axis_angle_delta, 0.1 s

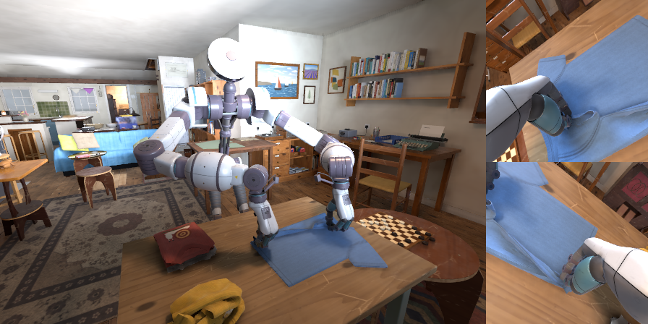R 709 -51 800, -46 -8 -88, 87 14 -47, 0, tips 19 59 150, 33 63 152, 5 68 154. L 730 255 805, -47 -7 -88, -87 -14 47, 0, tips 20 -53 150, 27 -71 154, 6 -67 152. Base. Camera 1388 -336 1308, -92 30 -27, 31 95 -2

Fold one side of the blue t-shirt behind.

right position: 0.1 0.1 0.0; rotation: 0.03 -1.00 0.00 0.9; thumb: 0.5 1.4 -0.7; index: -0.4 -1.0 -0.5; middle: 0.1 -0.8 -0.4
left position: 0.1 0.0 0.0; rotation: 0.29 -0.96 0.00 0.8; thumb: 0.4 -2.0 -0.8; index: 0.2 1.7 -0.7; middle: 0.1 0.3 -0.1
base: 0.0 0.0 0.0
